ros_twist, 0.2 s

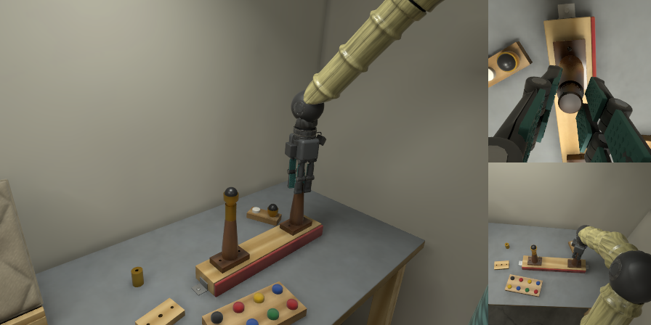R 682 -371 186, 1 -1 -100, -91 41 -1, 28. Camera 187 347 581, 66 -65 -36, -69 -72 3

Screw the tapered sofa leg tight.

twist: {linear: {x: -0.002, y: 0.001, z: -0.001}, angular: {x: -0.04, y: 0.05, z: 2.00}}
gripper: {position: 0.028}
